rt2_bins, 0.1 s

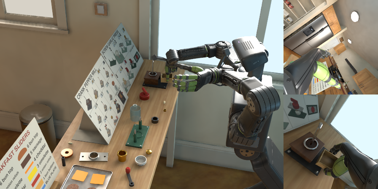R 479 -481 55, 4 1 -100, 13 -99 -1, 51, tips 15 13 124, 23 79 125, 6 79 125, -10 42 56, -22 42 51. L 321 251 536, 98 12 17, 13 -99 -9, 96, tips 15 12 123, 21 -106 124, 4 -106 125, -13 -107 122, -28 -104 102. Base. Camera 147 1515 1291, 20 -80 -56, -97 -24 1

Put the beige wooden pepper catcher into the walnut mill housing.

0 128 127 125 128 128 120 159 128 128 128 128 128 128 128 128 128 128 128 128 128 128 128 128 128 128 128 128 128 0 128 128 128 128 128 128 128 128 128 128 128 128 128 128 128 128 128 128
